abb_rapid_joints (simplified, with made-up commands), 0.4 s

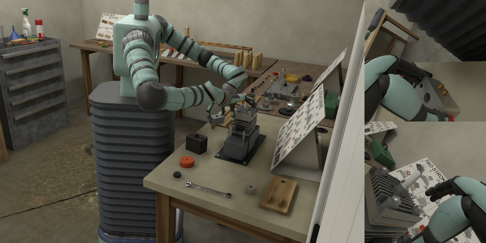R joints 23 73 -43 127 14 -37 77, 461 -220 192, 45 22 -86, 79 36 50, 81, tips 13 -10 103, 18 89 104, 3 89 105. L joints 63 13 -62 74 125 -101 -57, 362 -74 112, 4 -7 -100, 88 48 0, 59, tips 13 -5 105, 17 -77 107, 3 -76 105. Torso joints 321. Base. Camera 257 -1465 694, -3 91 -41, 100 5 3
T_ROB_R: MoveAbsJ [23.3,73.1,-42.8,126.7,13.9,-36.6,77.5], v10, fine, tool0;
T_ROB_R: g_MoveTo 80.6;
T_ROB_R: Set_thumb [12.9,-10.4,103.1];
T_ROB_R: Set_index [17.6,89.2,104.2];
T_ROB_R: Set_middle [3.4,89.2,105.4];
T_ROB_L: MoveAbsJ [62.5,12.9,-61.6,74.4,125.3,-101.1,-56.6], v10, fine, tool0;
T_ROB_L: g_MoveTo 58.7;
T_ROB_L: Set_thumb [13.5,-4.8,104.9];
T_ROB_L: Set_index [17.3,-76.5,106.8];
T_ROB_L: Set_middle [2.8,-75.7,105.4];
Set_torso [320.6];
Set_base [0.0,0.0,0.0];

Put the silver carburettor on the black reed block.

T_ROB_R: Set_thumb [12.9,-10.5,103.1];
T_ROB_R: Set_index [17.3,89.5,103.9];
T_ROB_R: Set_middle [3.4,89.5,105.4];
T_ROB_L: MoveAbsJ [64.0,18.4,-58.7,82.1,120.6,-92.1,-42.1], v150, fine, tool0;
T_ROB_L: g_MoveTo 43.9;
T_ROB_L: Set_thumb [13.3,-24.5,103.1];
T_ROB_L: Set_index [17.3,-69.7,107.3];
T_ROB_L: Set_middle [3.2,-63.5,104.1];
